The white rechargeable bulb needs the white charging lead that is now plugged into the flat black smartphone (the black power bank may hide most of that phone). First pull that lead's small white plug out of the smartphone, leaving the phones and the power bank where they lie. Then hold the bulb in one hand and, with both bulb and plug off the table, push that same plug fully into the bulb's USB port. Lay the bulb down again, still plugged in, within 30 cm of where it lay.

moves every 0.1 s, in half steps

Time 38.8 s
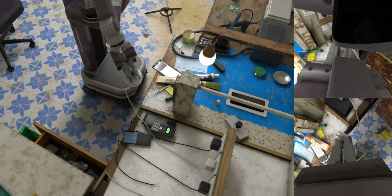C558 R486716410534590472412520457010e447621478 L489722408546523414412520458028e465683522

hold
hold
hold
hold
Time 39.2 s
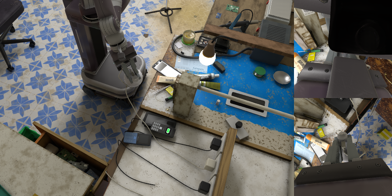C558 R486715410534590472411520458024e447621478 L489722408546524415412520458028e465683522

R498486498
R496470496498498500500 L500498504
R494468496492492502500 L504502506500498508500
R496472498486482503500 L508506510501494520500
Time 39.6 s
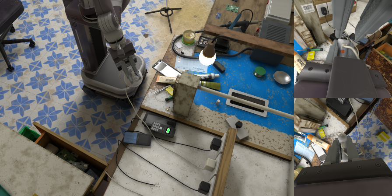C558 R485710409534589470413518453024e446619480 L490723408546526415411516457028e466683522

R498480500482478503500 L511512515503492528500
R498486502480476503500 L513514515502492534500
R496490502480476505500 L511516515502490536500
R496492502480476505500 L511514515502490534500
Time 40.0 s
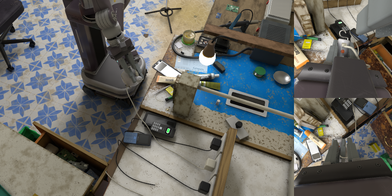C558 R485708409537585463423506436024e444618483 L493727411543539419413494451028e468679522

R490496506480476503500 L511516517502492534500
R484500509480476503500e488498509 L511516517502492534500e510490500
R475506513482474503500e485502511 L511516517502490534500e516480497
R467512514480474503500e483508511 L511514515502490536500
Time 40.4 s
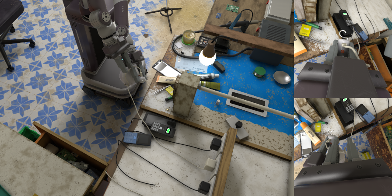C558 R481709411543580459436494423024e441618486 L496731414537551422421473444028e471675522

R461516518480476503500 L509516514502490536500
R459516520480476505500 L509512514502492534500
R463516520480474505500 L507512514502492534500
R467514518480474505500e486510505 L503512512502490536500e510492500
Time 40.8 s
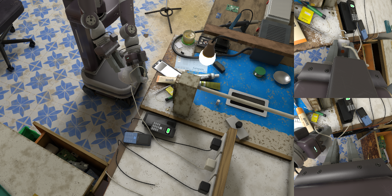C558 R472713414549575455452479415024e437622491 L498734416527561425436454439028e476671522

R473512521480476505500e488506501 L502510510502490536500e518496497
R479510521480476505500 L500508506502492534500e518496495
R483508521480474503500 L498506504502492536500
R487504521482474503500 L494504504502490536500
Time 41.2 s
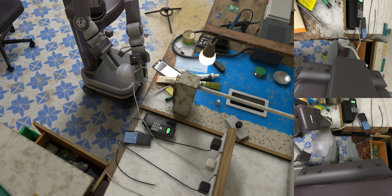C558 R468715418555569453469464412024e435623492 L498736416515568428455440434028e480671521

R491502522482474505500 L492502502502490536500
R495502522480476505500 L492500500502492536500
R495502522480476503500 L490500500502492536500
R495502522480474503500 L492500500500490536500
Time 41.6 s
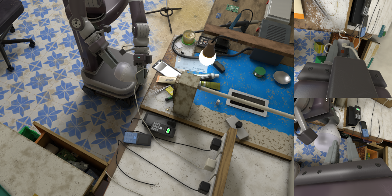C558 R466716423562564454487450414024e433625494 L496737416501572430477432430028e483674521

R495502522480476503500 L492500500500490536500
R495500522482476503500 L492500500502492536500
R495500522482476503500 L494498500502492536500
R495502522480476503500 L494500500502490534500
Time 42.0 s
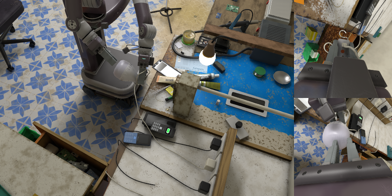C558 R465717427568559456504437422024e431626493 L495738415486571431501431428028e487680521

R495502520484478503500 L494500502501492530500
R495500516488484503500 L494498502501494524500
R498500510492490502500 L496498502499496516500
hold
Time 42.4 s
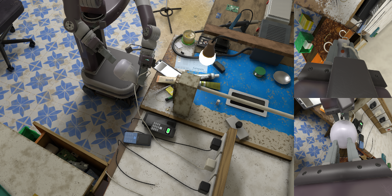C558 R464717430571557459514431429024e430627492 L494738415478568430515432428028e490685521

hold
hold
hold
R500498504500500500540
R500498502500500500540
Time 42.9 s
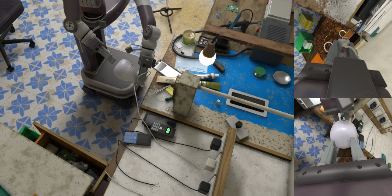C558 R465717430571557459514431429054e430627492 L494738415478568430514432428028e490685521

R498498502500500500540
R498498502500500500530
hold
hold
hold
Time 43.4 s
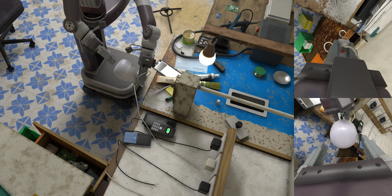C558 R464717429571557459514431428094e430627492 L494738415478568430514432428028e490685521

R510504498e503500488
R522510491500502502500e505498472 Le500504500
R529516487e508502466
R531520485498500502500e510508466
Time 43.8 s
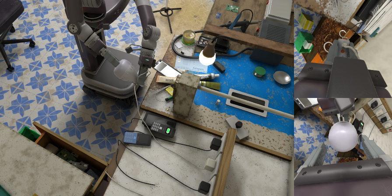C558 R469720427571558459514432428094e431628487 L494738415478568430514432428028e490686521

R531520485498500502500
R529520485
R529522485
R529522485
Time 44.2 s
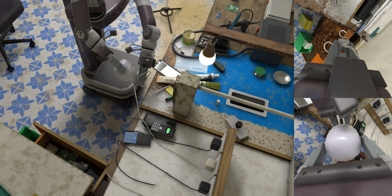C558 R476725423570558459514432428094e434631481 L494738415478568430514432428028e490686521

R525520487
R521516489
R514508493
hold
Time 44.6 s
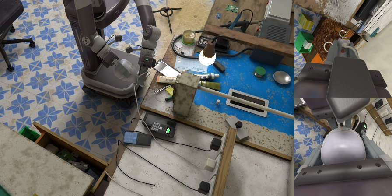C558 R481729420570558459514432428094e437635477 L494738415478568431514432428028e490686521

hold
hold
hold
R498498502500500500489
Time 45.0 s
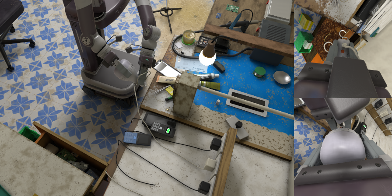C558 R481729420570558458514431429094e437635477 L494738415478568430514432428028e490686521

hold
hold
hold
R500496502500500500493
R500496502500500500504
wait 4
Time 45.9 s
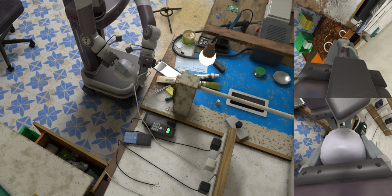C558 R481729420570558459514432428089e437635477 L494738415478569431515432428028e490686521

L498498504500500500512
hold
hold
L500496502
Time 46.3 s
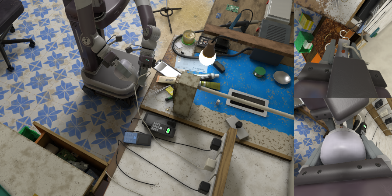C558 R481729420570558459514432428089e437635477 L494738415478569431515432428040e490686521

Re501492480 L502492506e500510500
L509480518
L516472533
L522466541
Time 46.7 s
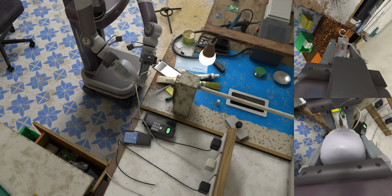C558 R481729420570558459514432428089e437633475 L496735418478568430515432428040e491679523

L530466547504500500500
L541470556508500498500
L545476568512498499500
L536488586516496499500
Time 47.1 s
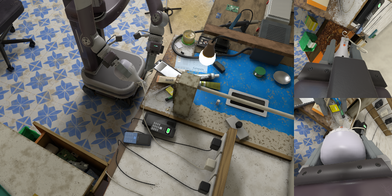C558 R481729420570558459514432428089e437634475 L505729430479572434515435425040e495665530

R500498500500504498500 L525498599518494499500
R504502494506508492500 L519502607520494499500
R510506490515512487500 L517506607522496499500
R515508485519516483500 L517508607522496499500
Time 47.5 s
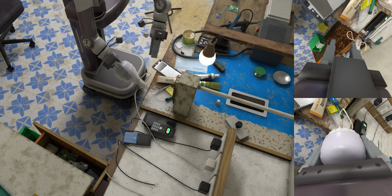C558 R482730419571557458507436424089e438635472 L510730452483580443518446418040e496650540

R517508483521518481500 L517508607522494499500
R517508483521518481500 L515506607522494499500
R517508485521520481500 L515506609522496501500
R519508483521520481500 L515508609520496501500
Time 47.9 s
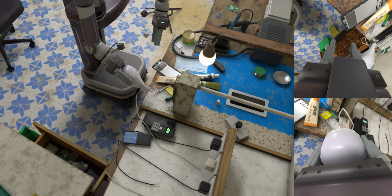C558 R486733414573553457487450415089e440639467 L514732475485588455522458412040e496640550

R519508483521518481500 L517506609520496499500
R521508485521518481500 L517506609522494499500
R523508487521518481500 L517506607522494499500
R527508487521520483500 L517506607522496499500
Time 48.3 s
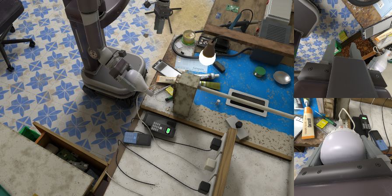C558 R491736410575549456468468411089e443643462 L518733498487593467526471408040e496633560

R529508487521520483500 L515506599520496499500
R531506487521518481500 L510504579516496499500
R531506489521518481500 L506502552512498499500
R533508490521518481500 L503500524
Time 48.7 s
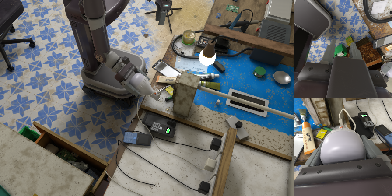C558 R498738407575547453452489413089e448647459 L520734515489597477528481406040e496630566

R533508490521518481500
R533508490519520481500 L500500504
R530510491519518483500
R526518491519518483500
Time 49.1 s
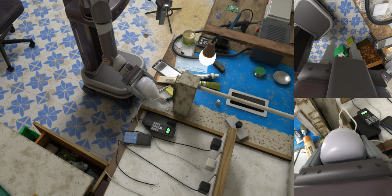C558 R506741404575543450440510420089e454651457 L520735516489597478528482406040e496630566

R520526493519516485500
R512528497515512487500
R506524498508508490500
R502520502504504496500
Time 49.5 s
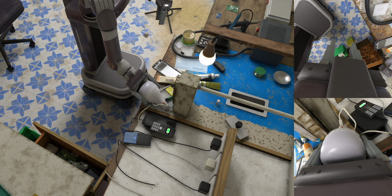C558 R509747402574542447435525428089e457658454 L520735516489597478528482406040e496630566

R500512504
R498508504
L500500500
hold
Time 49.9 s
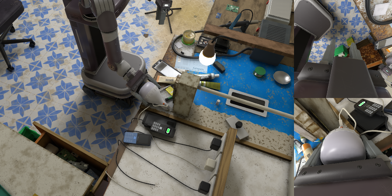C558 R509748402574541447435526429089e457659454 L520735516489597478528482406040e496630566

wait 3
L500498498
hold
hold
R500504504502500502510e495506512 Le500498500
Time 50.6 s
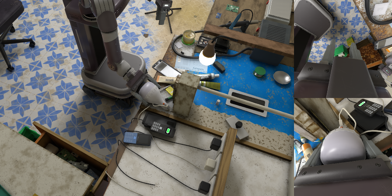C558 R509748402574541447435526429089e457659454 L520735516489597478528482406040e496630565

R498500504e493502516
R490492510e489496516 L498498504e500498500
R477486519 L494498506e496498502
R471480523e477486523 L490498506e498498502
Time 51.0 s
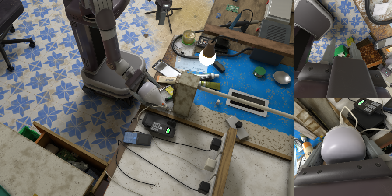C558 R507747404574542447435526429094e455658458 L520735516489597478528482406040e496630566

R467478524 L490498506e496498502
R459472530498502502500 L492498506
R450468532498504502500 L492500506
R445468529498504502500 L490498506
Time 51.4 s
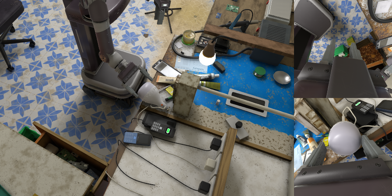C558 R498742410573542446433525430094e449652463 L518735516489597478528482406040e495629566

R439474519498508506500 L490498506
R437492487498514510500 L492498506
R438510451497518512500 L492500506
R441520431495520514500 L492500504
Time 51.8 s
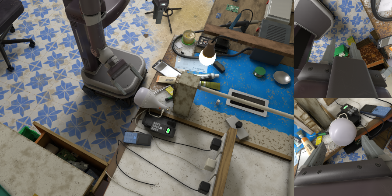C558 R484740407564545438425519436094e442649466 L516735517489597478528482406040e494628567

R445524425493520514500 L492498504
R448526423493522514500 L492498506
R446526423495522514500 L492500508
R445526425495522514500 L492500506
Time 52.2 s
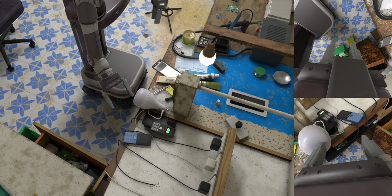C558 R472746391550548428415509448094e440655460 L514735518489597478528482406040e493628568

R447524427495522514500 L490498506
R459518442495518512500 L490498506
R472512461496514510500 L492498506
R485504481
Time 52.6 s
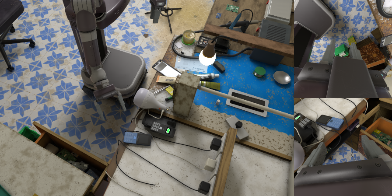C558 R463751378536550421409500459094e439661455 L512735519489597478528482406040e492627568

R494500496
hold
hold
hold
R500500502 L500502502
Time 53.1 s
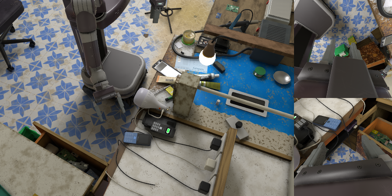C558 R463751377535550421408500460094e440661455 L512735519489597478528482406040e492627568

R500506502e500510500 L500508502e500510498
R500514502e500516500 L500516502e500518500
R500520502e500522500 L498520502e498524500
R500524502e500528500 L498526502e498528500
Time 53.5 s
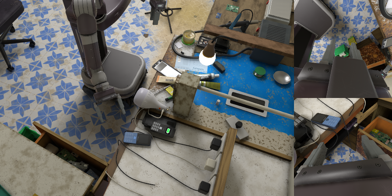C558 R463755377535550421408500460094e440664455 L512738519489597478528482406040e492631568

R500530502e500534500 L500532502e500534500
R498536502e500540500 L500538502e500538498
R498542502e500544498 L500544502e502542496
R500548502e500548494 L500548502e504546494
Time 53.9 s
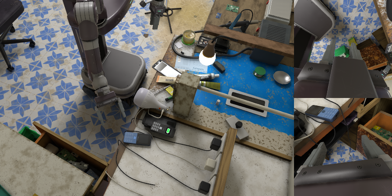C558 R463763377535550421408500460094e440673455 L512747519489597478528482406040e492639568

R500546502e500546496 L500544502e502544498
R500540502e500544500 L500540502e500542500
R500536502e500540502 L498538504e498540500
R500536502e500540500 L498538504e498540500
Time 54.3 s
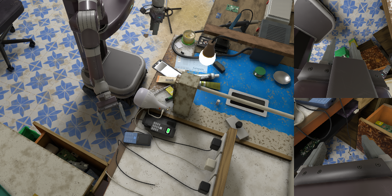C558 R463774377535550421408500460094e440683455 L512757519489597478528482406040e492649567

R498536502e500540500 L500538502e500540500
R498538502e500540500 L500538500e500540498
R500536502e500538500 L500536502e500540500
R500536502e500540500 L500538502e500540500
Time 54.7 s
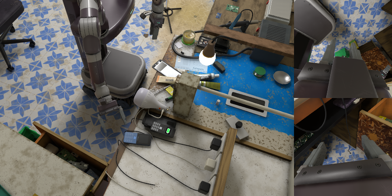C558 R463782377535550421408500460094e440692455 L512766519489597478528482406040e492658567

R500536502e500540500 L500538502e500540500
R500538500e500542498 L498540502e500542498
R500538500e500540500 L498538502e500540500
R500536502e500538500 L500538502e500540500
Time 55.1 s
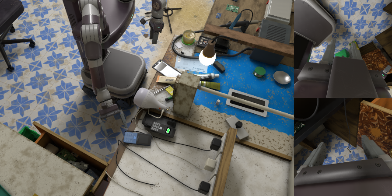C558 R463791377535550421408500460094e440701454 L512775519489597478528482406040e492667567

R498534502e500538500 L500536502e500540500
R498538502e500542500 L500540502e500540498
R500540502e500542500 L500540502e500542498
R500538502e500540500 L500538502e500540500
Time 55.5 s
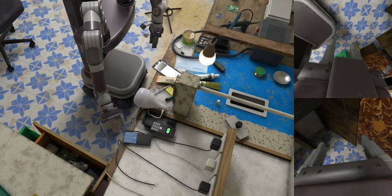C558 R463799377535550421408500460094e440710454 L512783519489597478528482406040e493676567

R500536502e500538500 L500536502e500540500
R500534502e500538500 L500536502e500540500
R500536502e500538500 L500536500e500540500
R500538502e500542500 L498540500e500540498
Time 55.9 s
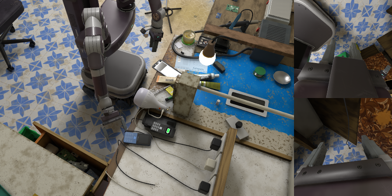C558 R463809377535550421408500460094e440719455 L512793519489597478528482406040e492684567

R500538500e500540500 L498540502e500540498
R500536500e500538500 L500538502e500540500
R498538502e500540500 L500538502e500540500
R498536502e500540500 L500538502e500540500
